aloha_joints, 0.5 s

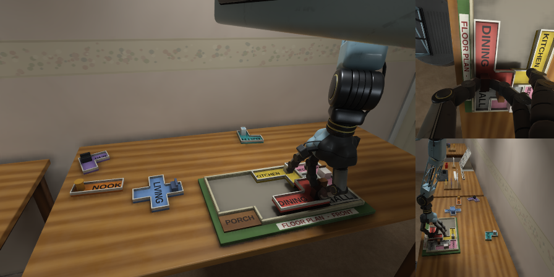R joints 28 70 3 131 5 -25 -30, 405 -146 77, 7 -1 -100, 100 -3 7, 13, tips 0 -19 175, 30 96 176, 0 17 177, -30 94 176. Torso joints 790. Camera -4 286 491, 85 -24 -47, -27 -96 1
[0.483, 1.228, 0.060, 2.290, 0.087, -0.443, -0.516, 0.08, 0.000, -0.019, 0.175, 0.030, 0.096, 0.176, 0.000, 0.017, 0.177, -0.030, 0.094, 0.176, 0.790]

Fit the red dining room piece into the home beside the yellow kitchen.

[0.485, 1.266, 0.059, 2.263, 0.082, -0.455, -0.515, 0.00, 0.000, 0.009, 0.161, 0.030, 0.096, 0.176, 0.000, -0.024, 0.153, -0.030, 0.094, 0.176, 0.790]
